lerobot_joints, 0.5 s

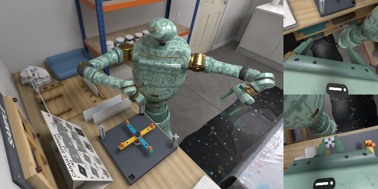R joints 99 39 -91 119 144 -87 -39, 331 -62 165, -42 37 -83, 65 76 1, 26. L joints -25 80 61 110 163 -122 -10, 360 411 274, 15 -54 -83, -96 -27 1, 110. Torso joints 287. Base. Camera 1084 52 934, -72 -12 -68, -20 98 4
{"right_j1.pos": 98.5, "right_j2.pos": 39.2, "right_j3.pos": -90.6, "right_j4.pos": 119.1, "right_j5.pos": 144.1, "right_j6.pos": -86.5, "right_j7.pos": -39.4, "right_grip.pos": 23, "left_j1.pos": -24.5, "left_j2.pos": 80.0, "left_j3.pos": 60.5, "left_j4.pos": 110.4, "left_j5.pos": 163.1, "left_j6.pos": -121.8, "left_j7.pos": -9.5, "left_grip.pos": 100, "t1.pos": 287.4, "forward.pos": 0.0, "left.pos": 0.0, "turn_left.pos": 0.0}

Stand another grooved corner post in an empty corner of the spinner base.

{"right_j1.pos": 97.1, "right_j2.pos": 39.4, "right_j3.pos": -91.0, "right_j4.pos": 119.3, "right_j5.pos": 142.4, "right_j6.pos": -85.8, "right_j7.pos": -39.9, "right_grip.pos": 16, "left_j1.pos": -24.5, "left_j2.pos": 80.0, "left_j3.pos": 60.5, "left_j4.pos": 110.4, "left_j5.pos": 163.1, "left_j6.pos": -121.8, "left_j7.pos": -9.5, "left_grip.pos": 100, "t1.pos": 287.3, "forward.pos": 0.1, "left.pos": 0.1, "turn_left.pos": 0.0}
